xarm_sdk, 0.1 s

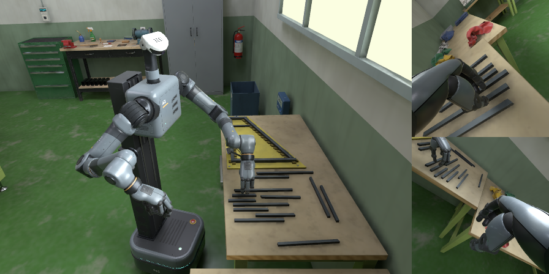R 300 -518 177, 5 1 -100, 98 18 5, 41, tips 17 18 124, 26 76 125, 6 76 125, -13 41 66. L 549 -161 46, 1 -6 -100, -28 96 -6, 16, tips 17 -30 124, 25 -63 125, 6 -63 124, -13 -40 66. Base. Camera 712 -1133 909, -29 81 -51, 95 31 -4
right.set_servo_cartesian([299.8, -518.0, 177.0, 176.9, -0.3, 100.4])
right.set_gripper_position(365)
right.move_thumb(16.6, 17.9, 123.8)
right.move_index(26.2, 75.7, 124.6)
right.move_middle(5.6, 75.6, 124.9)
right.move_ring(-13.1, 40.6, 66.2)
left.set_servo_cartesian([549.2, -161.0, 45.5, -176.5, -0.2, -163.5])
left.set_gripper_position(140)
left.move_thumb(16.8, -30.4, 123.9)
left.move_index(24.9, -62.9, 124.8)
left.move_middle(5.6, -62.6, 124.4)
left.move_ring(-13.1, -40.4, 66.3)
base.move(0.0, 0.0, 0.0)

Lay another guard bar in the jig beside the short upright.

right.set_servo_cartesian([299.8, -518.2, 176.9, 176.9, -0.3, 100.4])
right.set_gripper_position(368)
right.move_thumb(16.5, 17.4, 123.0)
right.move_index(25.8, 76.4, 124.6)
right.move_ring(-13.3, 40.6, 66.3)
left.set_servo_cartesian([549.5, -161.2, 43.5, -176.4, -0.1, -163.3])
left.set_gripper_position(139)
left.move_thumb(16.9, -30.4, 123.9)
left.move_index(24.6, -62.7, 124.7)
left.move_middle(5.6, -62.4, 124.4)
left.move_ring(-13.3, -40.3, 66.1)
